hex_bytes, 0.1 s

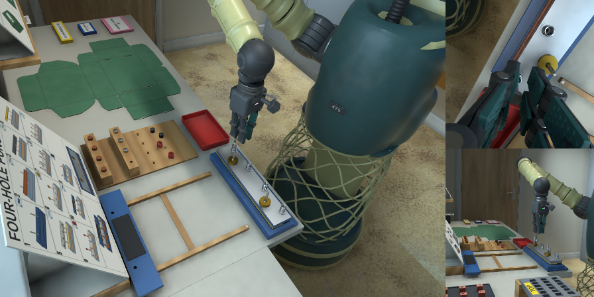R 119 626 698, 0 100 0, -71 0 -71, 13. Base. Camera 756, 8 70 71, 99 -11 0

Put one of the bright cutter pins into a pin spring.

805802822800800800FFF800800800
